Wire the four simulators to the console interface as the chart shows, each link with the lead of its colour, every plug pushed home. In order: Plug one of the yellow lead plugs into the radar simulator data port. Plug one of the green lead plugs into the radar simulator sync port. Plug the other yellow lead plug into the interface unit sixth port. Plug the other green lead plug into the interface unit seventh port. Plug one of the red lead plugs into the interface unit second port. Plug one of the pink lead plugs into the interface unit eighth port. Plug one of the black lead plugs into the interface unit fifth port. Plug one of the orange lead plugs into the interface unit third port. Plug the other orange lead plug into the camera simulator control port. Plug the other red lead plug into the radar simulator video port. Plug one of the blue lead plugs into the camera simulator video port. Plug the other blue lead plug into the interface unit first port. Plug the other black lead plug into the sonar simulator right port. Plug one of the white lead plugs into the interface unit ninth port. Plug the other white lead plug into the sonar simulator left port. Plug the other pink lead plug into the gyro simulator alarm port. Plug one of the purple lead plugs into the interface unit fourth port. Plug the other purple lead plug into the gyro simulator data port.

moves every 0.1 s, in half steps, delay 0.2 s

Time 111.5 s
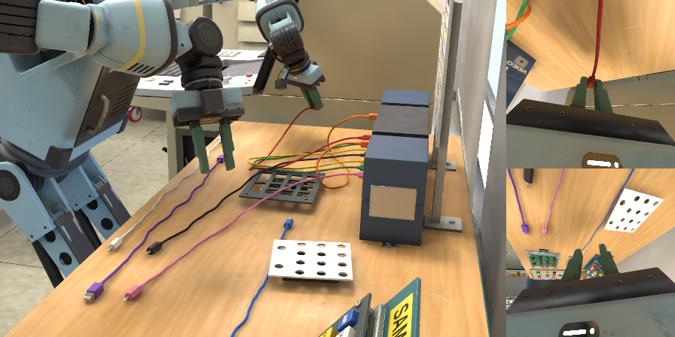C519 R487590507518587454594499535032e415527489 L545607690542587528446500584014e502528742

L529488474500536500500e498490500
L531488474498536500500e497486503
Re500492502 L531490474498536500500
L532492471500536500500
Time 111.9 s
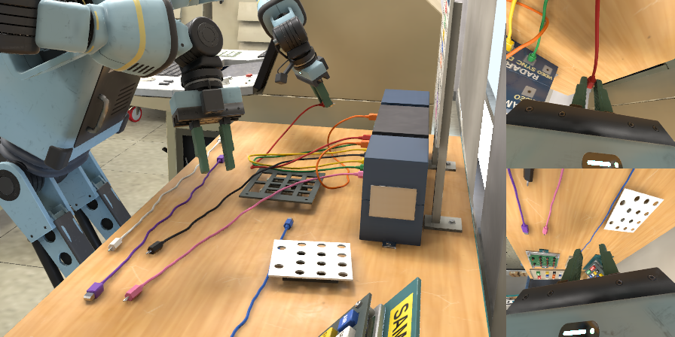C519 R487590507518587454594499535032e415527489 L553604684548587513474500597014e502526742

L534494471500536498500
L537502468500536500500
L545510464500536500500
L550522463500536498500
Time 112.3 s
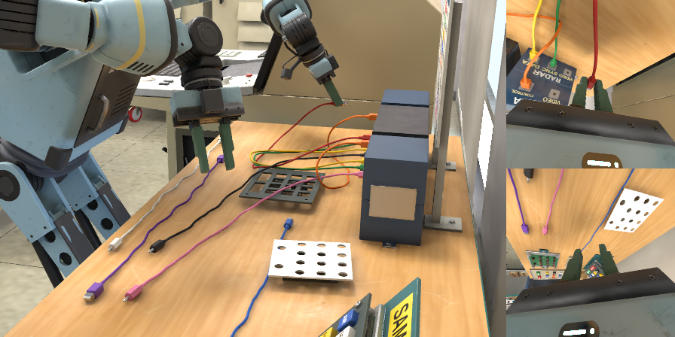C519 R487590507518587454594500535032e415526489 L559603678550586501498500600014e503525741

L549538467500530498500
L543552473500520500500
L534558481500510500500
L524558490e514544480
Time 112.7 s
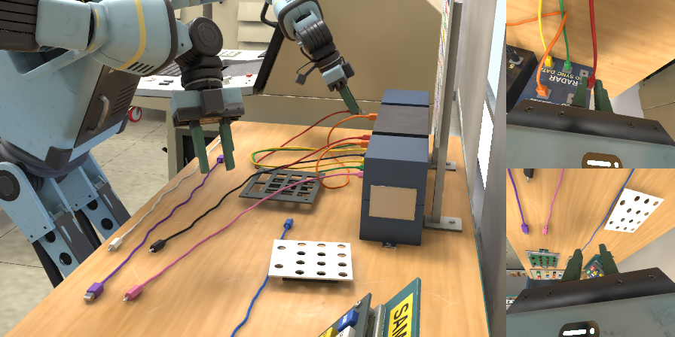C519 R487590507518587454594500535032e415526489 L570609671549586489522500598014e507529734

L517552496498500499500
L516546498
L510526498
hold
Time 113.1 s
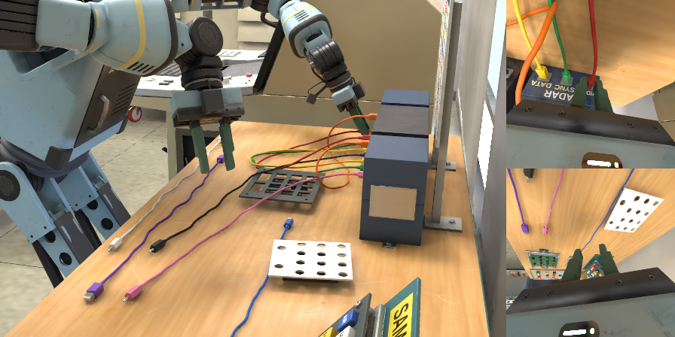C519 R487590507518587454594499535032e415526489 L575621669549586487525500597014e510537730

hold
hold
hold
L504502499
L508502498502502501500
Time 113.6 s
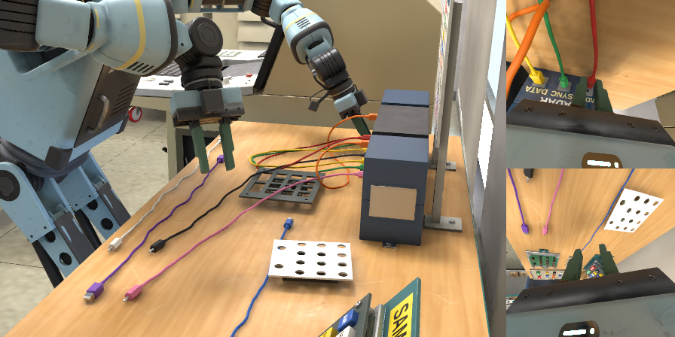C519 R487590507518587454594499535032e415526489 L576623669550586487525500597014e510538729

L510500498
L510498498
L509500496
L510500498
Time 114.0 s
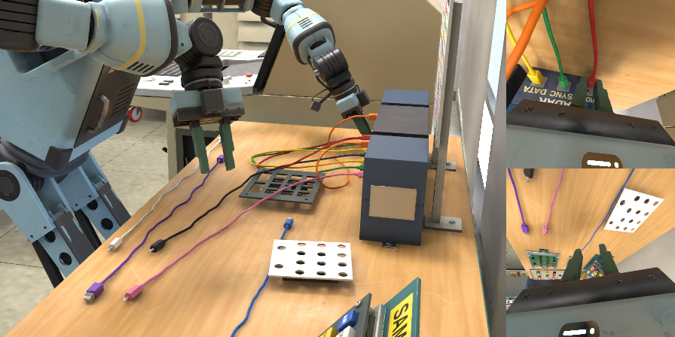C519 R487590507518587454594499535032e415526489 L578623668549586488526499597014e511538728

L512502497
L514502497
L517502496
L519502495
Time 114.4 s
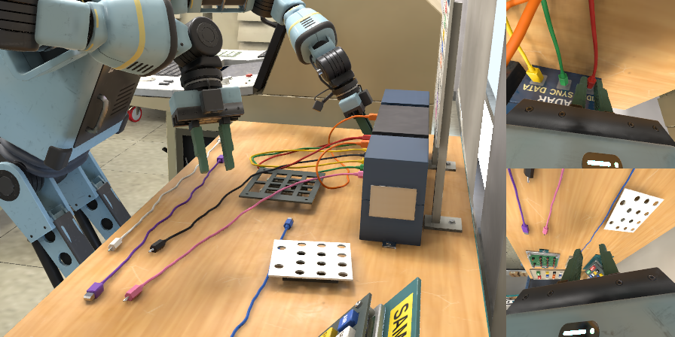C519 R486590507518587454594499535032e415526489 L579623668549587488526499597014e511538726

L525502494
L525502494
L523502494
L521502495
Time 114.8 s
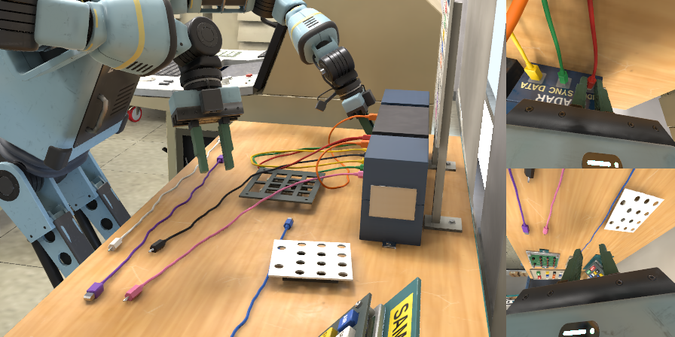C519 R486590507518587454594499535032e415526489 L580623667547587488525499597014e512538725

L512502497
L500502500
L500502500
L500502500
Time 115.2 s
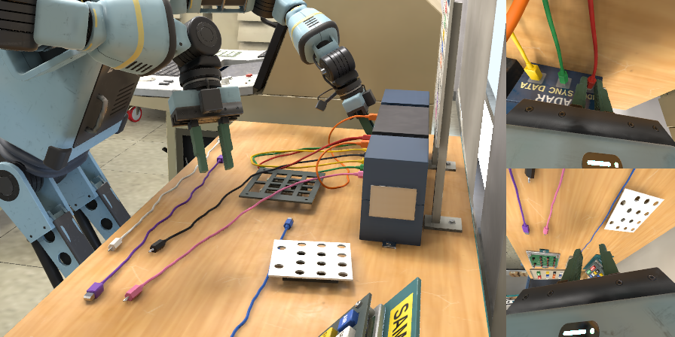C519 R486590507518587454594499535032e415526489 L580623667548587488525499597014e512538726

hold
hold
L500502500500500500511
hold
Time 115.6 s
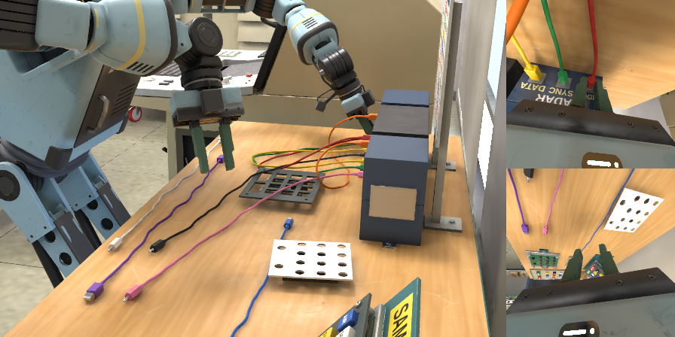C519 R487590507518587454594499535032e415526489 L580623667549586488525499597014e512538726

hold
hold
L498496500
L486480503
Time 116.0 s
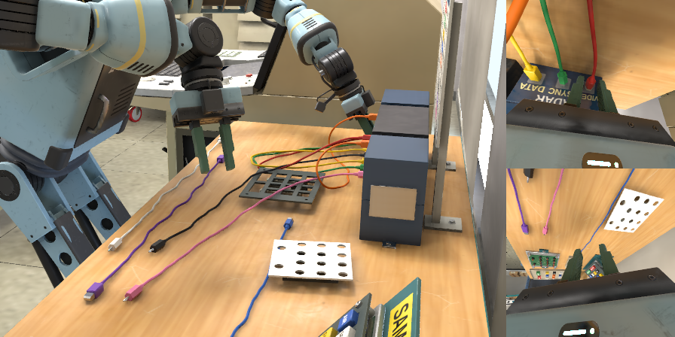C519 R487590507518587454594499535032e415526489 L580624667549586488525499597025e512539726

L473458507500500500503
L460436512
L450420515500500500503
L445414520500496502500e468454547
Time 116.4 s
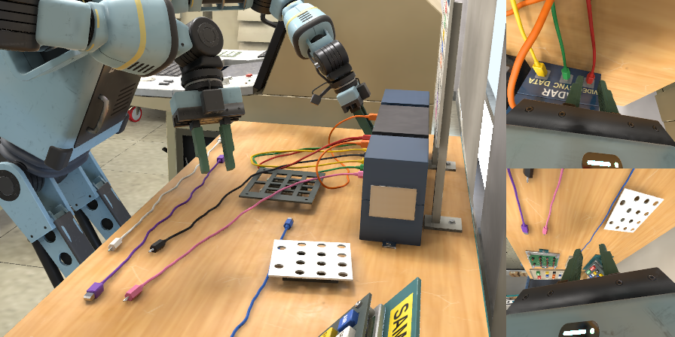C519 R487590507518587454594499535032e415526489 L574615669549586488525499597028e509534732

L445418526500490502500e465458548
L446432538500480502500e464472546
L449452550500470502500e465482542
L458468554500464502500
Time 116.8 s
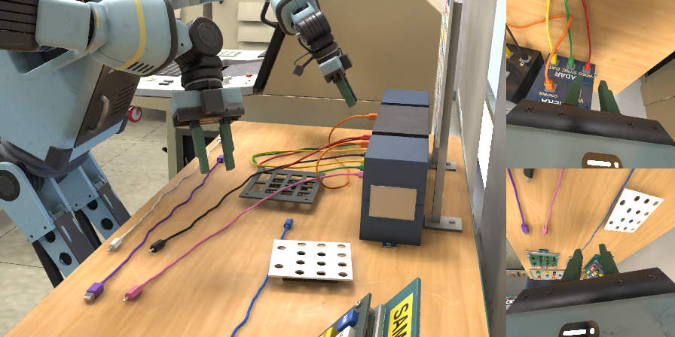C519 R487590507518587454594500535032e415526489 L562598675549586491518500598030e501526743

L466482552500464500500
L467494551502464500500
L469492551502462500500
L471492550500462500500
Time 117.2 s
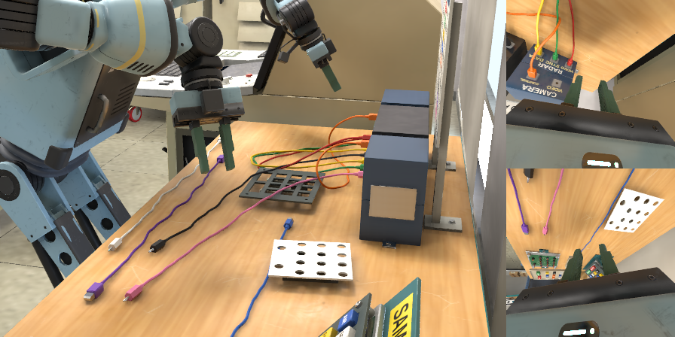C519 R487590507518587454594499535032e415526489 L553593687550586507487500599030e495525750

L471494550500464500500
L471494550500464500500
L471492550500464502500
L471492550500464502500e483500515
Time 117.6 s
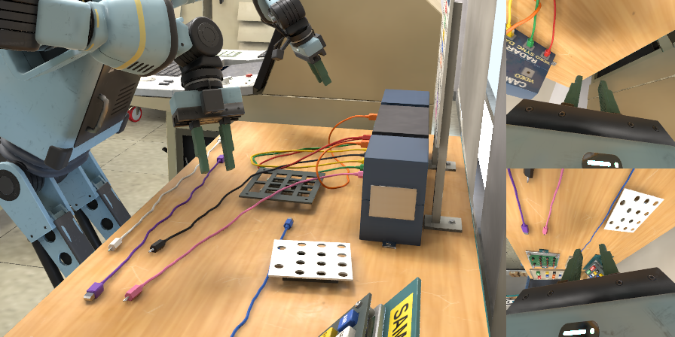C519 R487590507518587454594499535032e415526489 L547591697547586518464500593030e491526755

Re502504500 L473494548502464500500e481498513
L476496543502468500500e484498512
L478498536500474500500
L488494519500486500500
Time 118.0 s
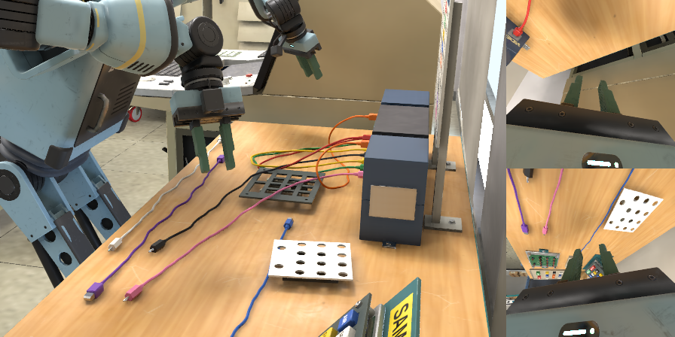C519 R487590507518587454594500535032e415526489 L541590708540587530441499580030e487526758

hold
hold
hold
hold
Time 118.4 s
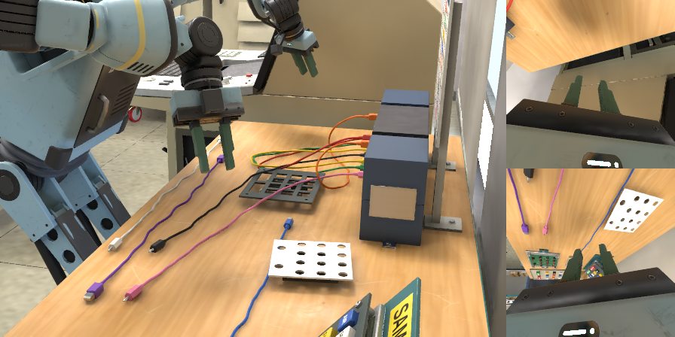C519 R487590507518587454594499535032e415526489 L540589710538587532436499577030e485526759

B500497500
B501493500
L500500498 B502488500
B503483500
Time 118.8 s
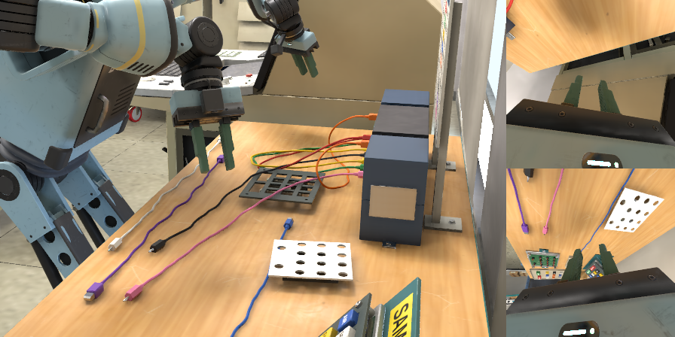C519 R486590506518587453594500535032e415526488 L540590709538587532436499577030e485526758

B504479499
B504475499
B505471499
B505468500
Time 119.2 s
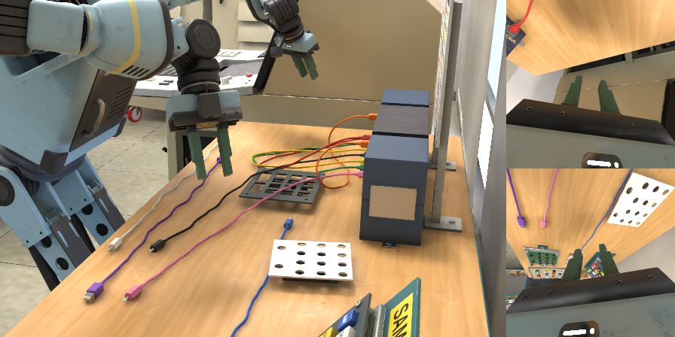C519 R486590497518587454594500535032e413526479 L539590700538587532436499577030e485526749

B506466500
B506465499
B506464499
B506464499
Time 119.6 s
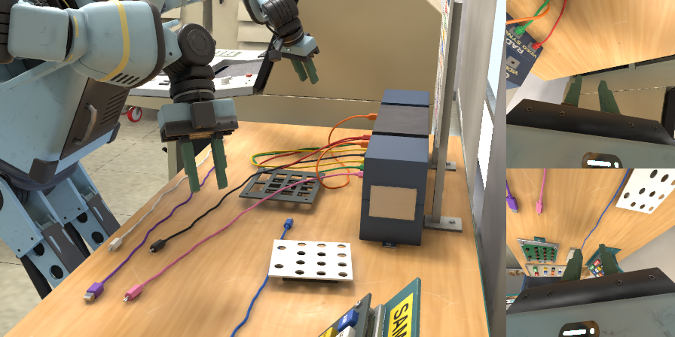C519 R484590482518587454594499535032e412526464 L538590684538587532436499577030e484526733

B506464500
B506465500
R500500500 B506467499
B505469499
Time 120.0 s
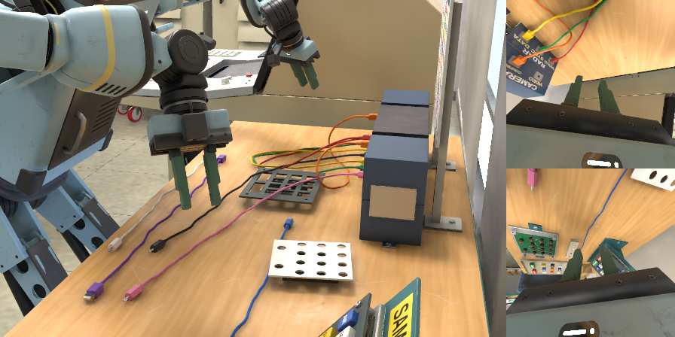C519 R482590465518587454594499535032e410526448 L536590668538587532436499577030e482526717

B504472499
B504476500
B504480500
B503485500
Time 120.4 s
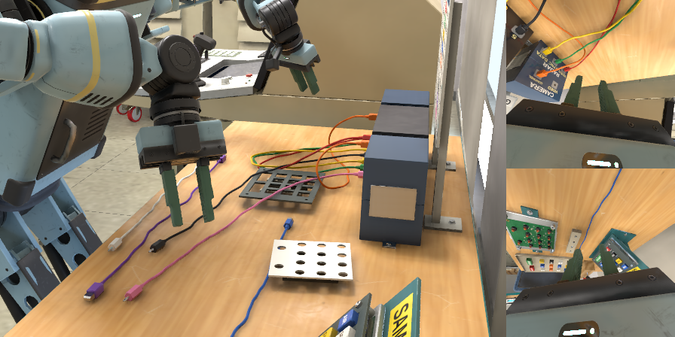C519 R481590452518587454594499535032e409526435 L535589655538587532436499577030e482526704

B501489500
B501494500
hold
hold
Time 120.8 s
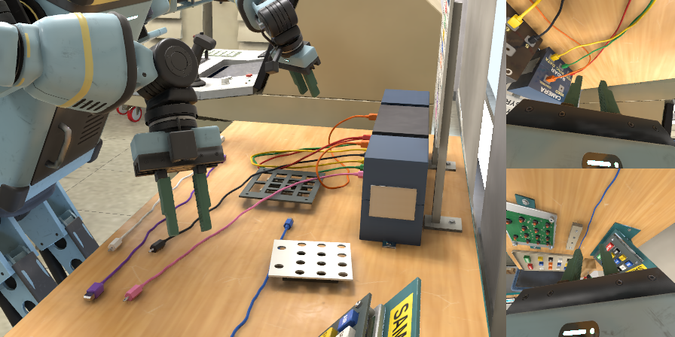C519 R480590447518587454594499535032e408526430 L535589650538587532436499577030e481526699

hold
hold
hold
hold
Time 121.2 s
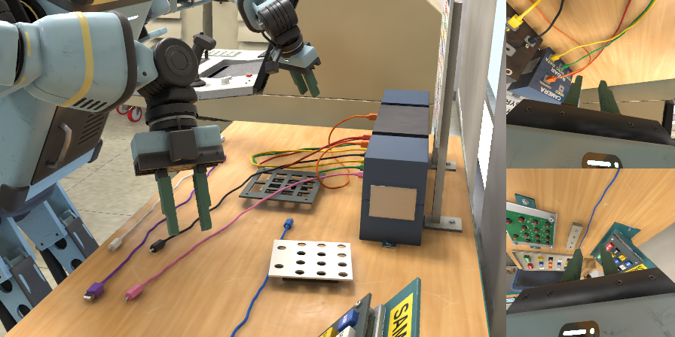C519 R480590448518587453594499535032e408526430 L535590650538587532436499577030e481526699

hold
L495502472500496500500
L488504439500490500500
L486506415500486500500
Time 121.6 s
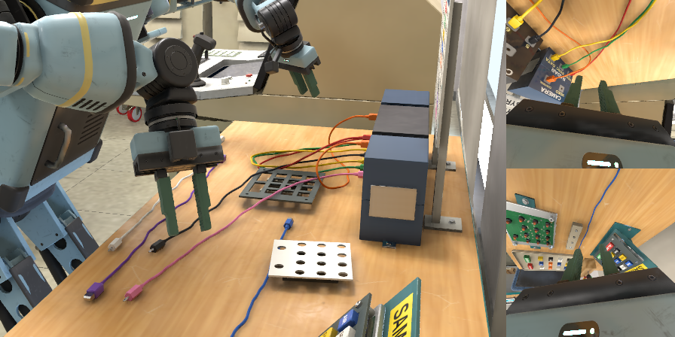C519 R480590448518587453594499535032e408526430 L534590646537587533435499576030e483526698

L486508405500484500500e573478415
L483510401500484500500e572480403
L481510402498484500500e561490402
L480508400498484500500e554494397
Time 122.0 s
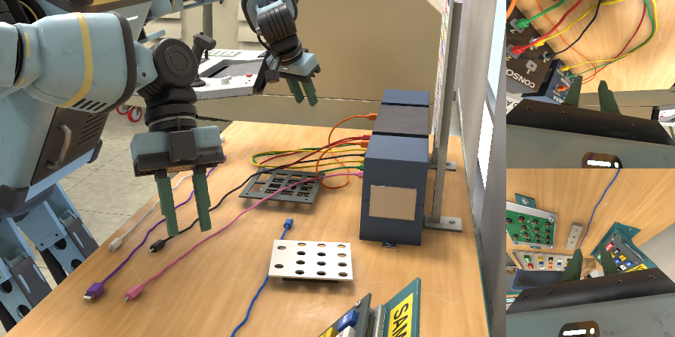C519 R480590447518587453594500535032e408526430 L531591628534586537427499568030e499521679

L482508399500484500500
L482508399500484500500
L481512402498484500500
L483510401498484499500
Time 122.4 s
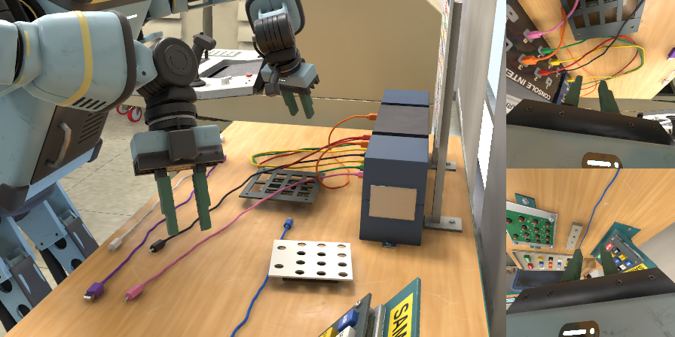C519 R480590447517587453594500535032e408526430 L527593606529586541419499558030e509522656

L483512401498484500500
L481516402500484500500
L481518402500484500500e501516399
L481520404500486500500
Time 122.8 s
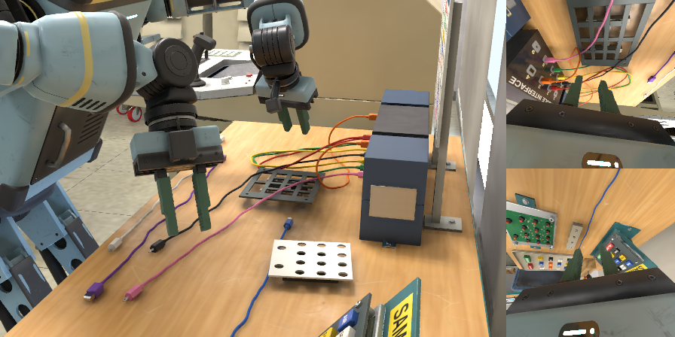C519 R480590447518587453594500535032e408526430 L524596584524587544412500548030e513526633

L483522403500486500500e485514394
L484524405498484500500e477510394
L484526405498484499500e470518400
L482530406498484499500
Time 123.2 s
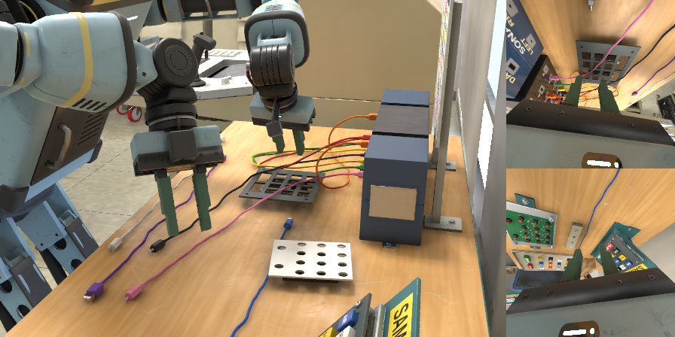C519 R480590447518587453594500535032e408526430 L520601563518586547407499536030e509529609

L481538412500486500500
L490554437500490500500
L496572468498492499500
L501568496
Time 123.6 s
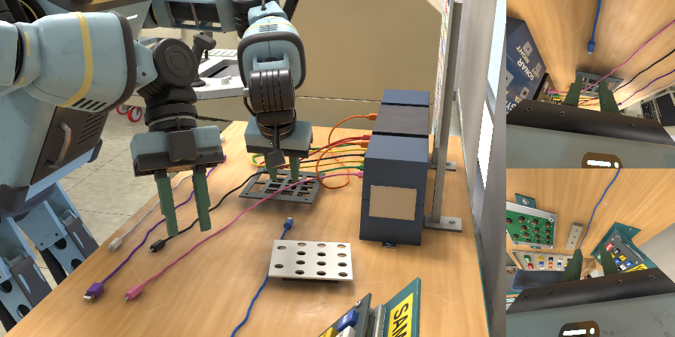C519 R480590447518587454594500535032e408526430 L516609545512586549403499526030e501538590

L504550507
L504526507
hold
hold
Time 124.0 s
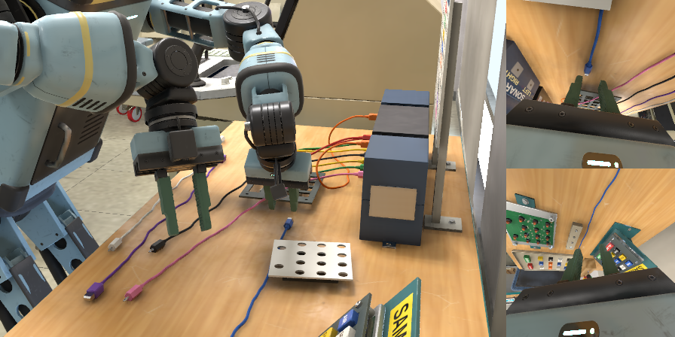C519 R480590447518587453594500535032e408526430 L517620545512587548403500524030e499545588

hold
L505518503
L510536508502500500497
L511542510
L510536508500500500500
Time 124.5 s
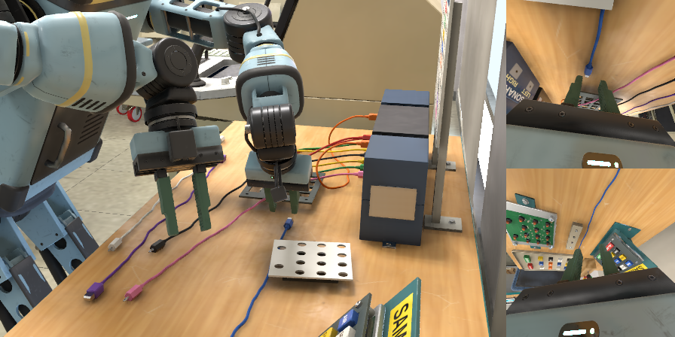C519 R480590447518587454594499535032e408526430 L518623545512587548403500524030e499548588

L505522505
hold
hold
L500500500500500500472
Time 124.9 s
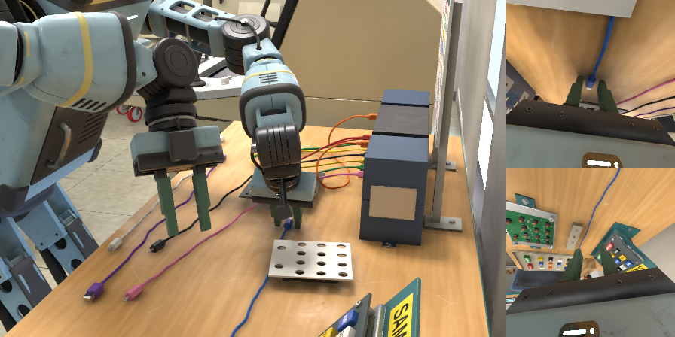C519 R480590447518587454594499535032e408526430 L519629547512586549403500524027e498551588

hold
hold
hold
hold
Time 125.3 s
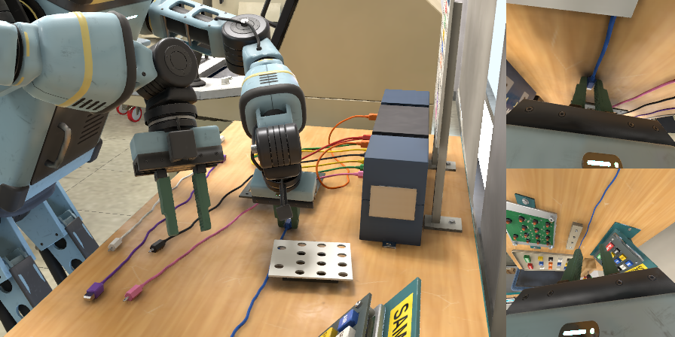C519 R480590447518587454594499535032e408526430 L519629547512586549403500524014e498551588

hold
L485490504
L470478510500502500500
L467458517
L470438520500502502500
L485424522
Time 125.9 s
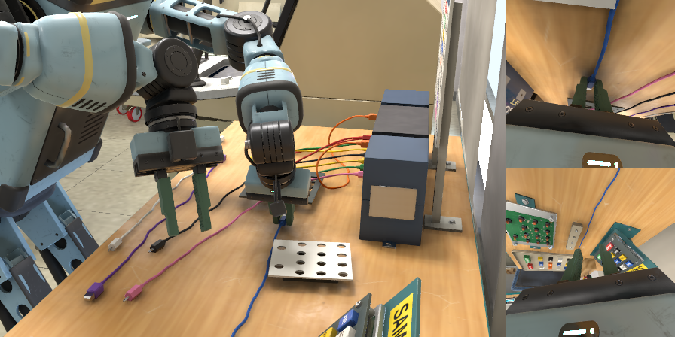C519 R480590447518587454594499535032e408526430 L515626548513586549403500525014e501546592

L501416520502502500500
L507416521502502500500
L507422519500504502500
L506436515e504444517
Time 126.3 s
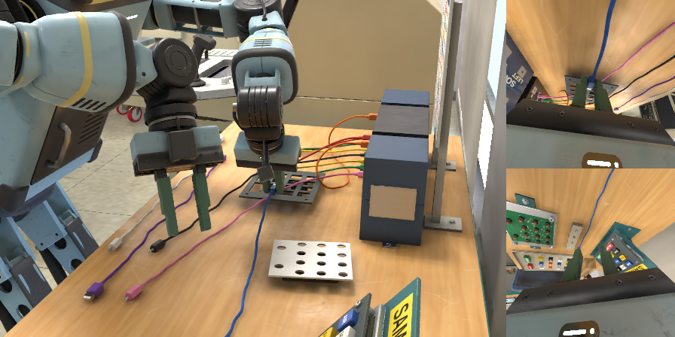C519 R480590447518587454594499535032e408526430 L513609553514586548404500527014e505535599

L505452511e497444505
L503474505502500500500e496468501
Le498490500
L500500500
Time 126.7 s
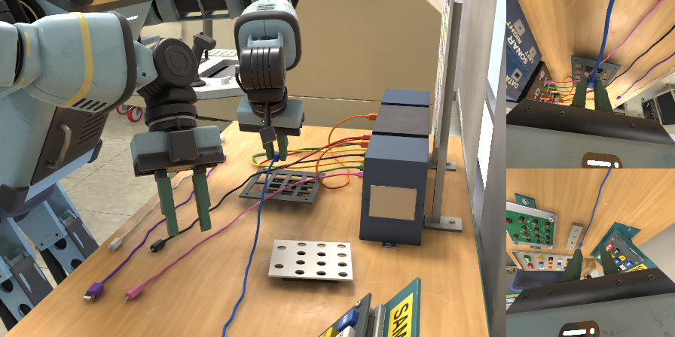C519 R480590447518587454594499535032e408526430 L514596556514586548404500529014e506524601

hold
hold
B500503500
B500507500
B500512500
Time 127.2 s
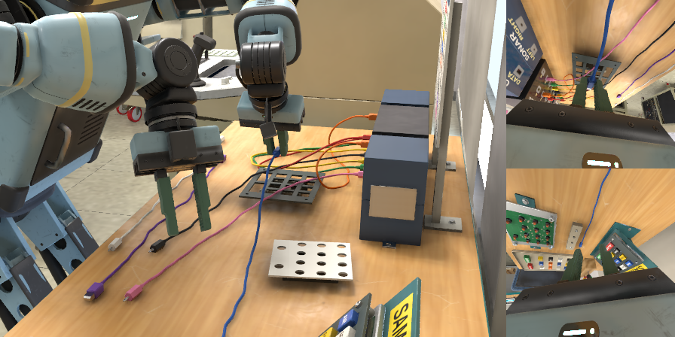C519 R480590447518587454594499535032e408526431 L514596556514586549404500529014e506524601

B499518500
B499522500
B500526500
B500529500
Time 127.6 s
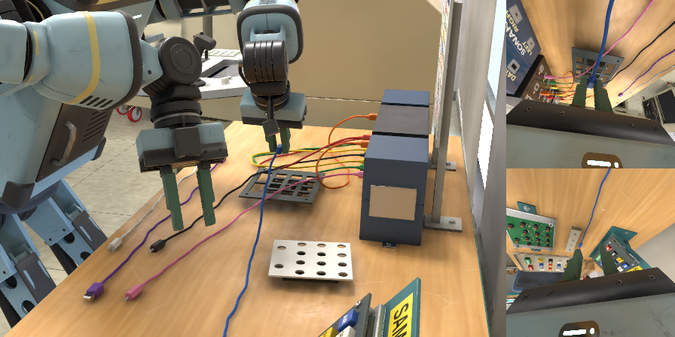C519 R482590455518587454594499535032e410526438 L515596563514586549404500529014e507524608

B499532499
B499534499
B499535500
B499536500
